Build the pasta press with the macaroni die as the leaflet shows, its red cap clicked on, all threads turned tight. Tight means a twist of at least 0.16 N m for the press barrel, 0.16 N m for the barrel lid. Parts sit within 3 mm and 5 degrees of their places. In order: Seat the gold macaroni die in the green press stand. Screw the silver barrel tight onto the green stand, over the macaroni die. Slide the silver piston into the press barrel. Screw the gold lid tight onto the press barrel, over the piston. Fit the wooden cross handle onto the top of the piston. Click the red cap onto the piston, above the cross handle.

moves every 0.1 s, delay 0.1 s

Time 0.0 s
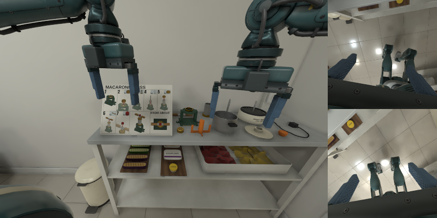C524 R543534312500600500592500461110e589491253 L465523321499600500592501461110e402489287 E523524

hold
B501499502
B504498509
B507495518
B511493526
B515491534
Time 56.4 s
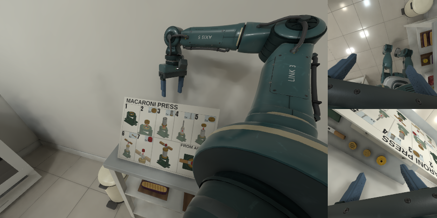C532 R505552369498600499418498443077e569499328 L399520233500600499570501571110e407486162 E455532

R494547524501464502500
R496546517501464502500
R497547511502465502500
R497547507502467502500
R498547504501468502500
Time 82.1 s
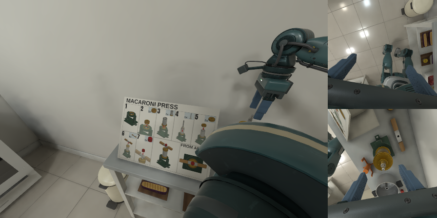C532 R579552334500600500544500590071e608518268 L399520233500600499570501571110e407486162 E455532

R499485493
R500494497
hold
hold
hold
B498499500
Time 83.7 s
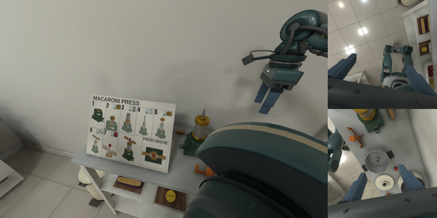C532 R579546332500600500544500590071e607515267 L399520233499600499570501571110e406486162 E455532

B478486497
B490494498
hold
hold
hold
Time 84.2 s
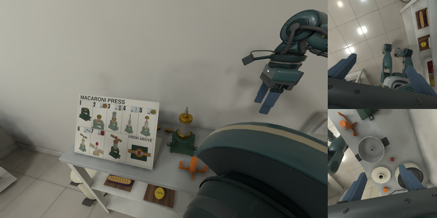C532 R579546332500600500544500590071e607515266 L399520233499600499570501571110e407486162 E455532

hold
hold
hold
R497489502500499499500
R493481505500499498469
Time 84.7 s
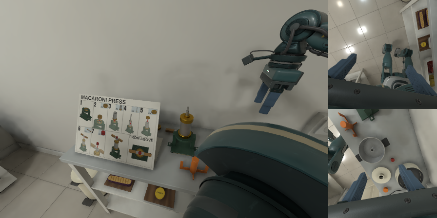C532 R579546332500600500544500590071e607515266 L399520233500600499570501571110e407486162 E455532

R479485515499498496500
R464493527498496494500
R455505534498496493500e486481554
R452515536499497494500e483488558
R452521535499497495500e479492559
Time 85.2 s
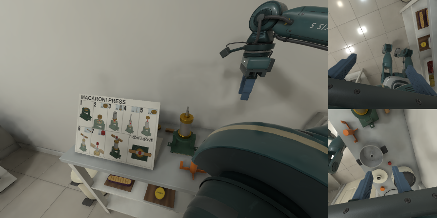C532 R564541343510600497539499592040e602504284 L399520233500600499570501571110e407486162 E455532

R454522534499496495500
R457521532499497495500
R461519529499497496500e472504548
R464520527499497497500
R466523526500498497500e461487529
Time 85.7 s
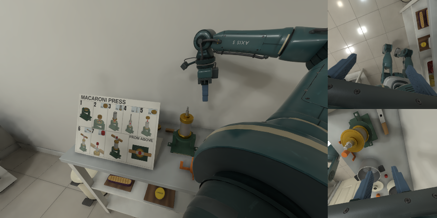C532 R540553360519598495533498594040e587503315 L399520233499600499570501571110e407486162 E455532

R465526526500498496500e449472521
R466533524499496495500e444477522
R470541522499496495500e449494526
R477547518499496495500
R484549513499496496500
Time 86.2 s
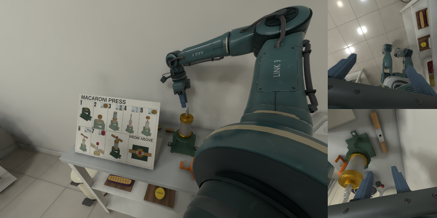C532 R522570373529596493528498596040e561495330 L399520233500600499570501571110e407486162 E455532

R490550508499497496500e477521521
R495551505499497496500e480524520
R499552503499497496500
R501549502499497497500
R500538501499498498500
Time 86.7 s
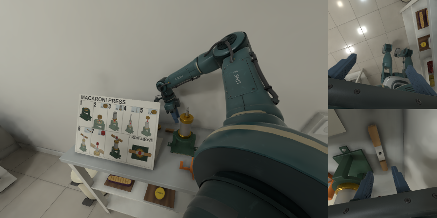C532 R517598377537592492523499597040e545506341 L399520233499600499570501571110e407486162 E455532

R500526500500499498500
R500513500
R500504500
hold
hold
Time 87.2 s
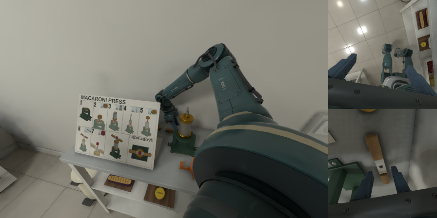C532 R517611377540591492521499598040e539512345 L399520233500600499570501571110e407486162 E455532

R505508498
R508516495
R509518496
R508516498
R504510499
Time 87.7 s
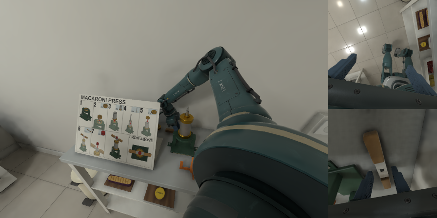C532 R520617375540591492521499598040e540514346 L399520233500600499570501571110e407486162 E455532

hold
R500500500
hold
R500500500500500500460
hold
hold
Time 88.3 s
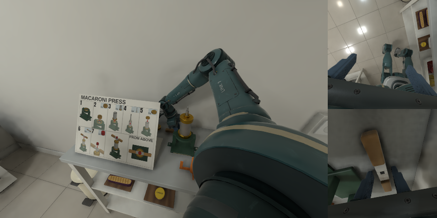C532 R521619375540591492521499598035e540515346 L399520233500600499570501571110e407486162 E455532

hold
hold
hold
R500498500
R500489500
R500477500e511490495
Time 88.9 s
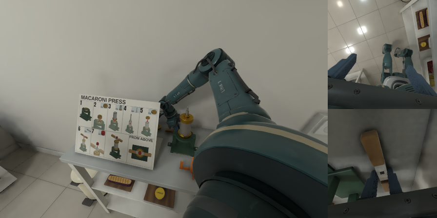C532 R521619375540591492521499598022e540515346 L399520233500600499570501571110e407486162 E455532

R500463499
R500452499
R501448499
R501448497
R501448495
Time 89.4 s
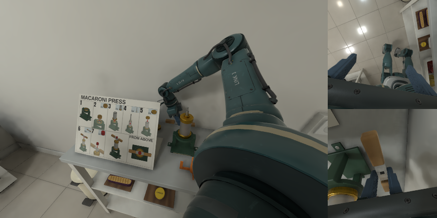C532 R521598375540591492521499598022e548505340 L399520233500600499570501571110e407486162 E455532

R500448492e514481484
R501447487
R502446482499501500500
R502447473
R503450466
